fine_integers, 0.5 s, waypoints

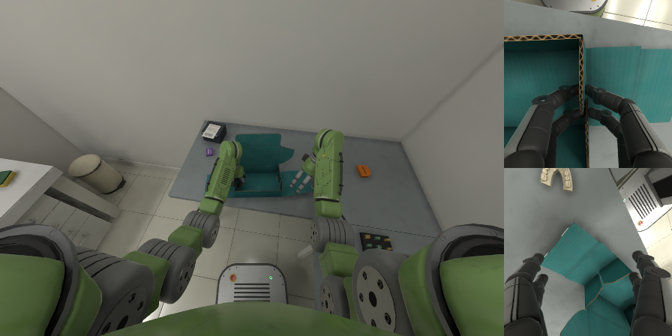R 514 -244 119, 0 9 -100, -72 69 7, 126, tips 18 -74 146, 18 74 146, -18 74 146, -18 -74 146. L 546 85 29, 0 0 -100, 3 100 0, 0, tips 19 0 143, 18 -13 146, -18 -7 140, -18 6 139. Base. Head 0 55. Camera 106 0 794, 57 0 -82, 0 -100 0
51369,-24356,11904,-12059,28594,1351,12610,1823,-7369,14632,1842,7429,14636,-1842,7438,14619,-1842,-7412,14604,54597,8519,2861,545,31409,-11,0,1863,39,14328,1842,-1335,14611,-1842,-748,13971,-1842,619,13911,0,0,0,7,9613

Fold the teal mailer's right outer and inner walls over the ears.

54060,-35366,9891,-3970,31045,-202,12610,1826,-7330,14638,1842,7426,14647,-1842,7442,14625,-1842,-7412,14614,54596,8490,2800,538,31433,16,0,1836,-1140,13592,1842,-105,14177,-1842,711,13301,-1842,-744,13312,-6,7,1,5,9613
